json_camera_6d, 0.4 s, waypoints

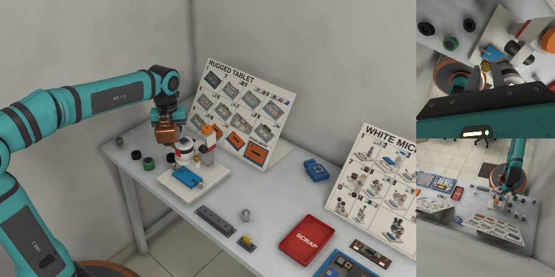R -118 6 1243, 8 81 58, 100 -7 -4, 25. Base. Camera 934, -3 -78 -62
{"arm": {"position": [-0.118, 0.006, 1.243], "rotation": [-0.007, -0.581, 0.814, 0.997, -0.071, -0.042], "gripper": 0.025}, "base": [0.000, 0.000, 0.000]}

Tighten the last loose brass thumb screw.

{"arm": {"position": [-0.119, 0.004, 1.242], "rotation": [-0.409, -0.500, 0.763, 0.909, -0.298, 0.291], "gripper": 0.025}, "base": [0.000, 0.000, 0.000]}
